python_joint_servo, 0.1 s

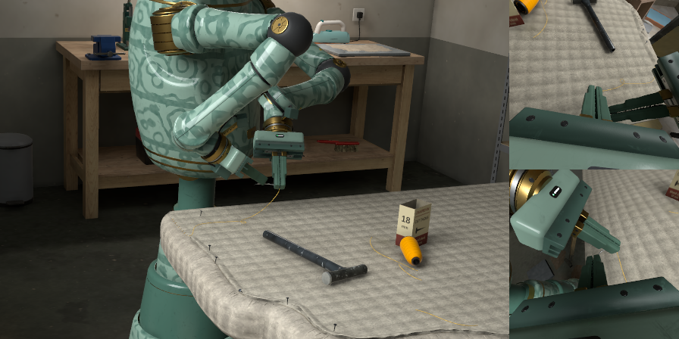R joints 103 12 147 138 -31 -119 18, 294 -269 147, 55 62 -57, 74 -67 -1, 1. L joints 68 -12 -99 90 -167 64 37, 342 -271 145, 31 -64 -70, -90 -44 1, 1. Torso joints 493. Camera 915 -1975 705, -33 90 -28, 93 36 6
right.servo_j([1.800, 0.211, 2.563, 2.410, -0.534, -2.073, 0.321])
right.gripper.move(0.001)
left.servo_j([1.183, -0.216, -1.732, 1.573, -2.911, 1.122, 0.638])
left.gripper.move(0.001)
torso.move(0.493)

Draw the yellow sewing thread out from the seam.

right.servo_j([1.802, 0.211, 2.559, 2.412, -0.530, -2.072, 0.319])
right.gripper.move(0.004)
left.servo_j([1.183, -0.211, -1.733, 1.577, -2.935, 1.121, 0.637])
left.gripper.move(0.005)
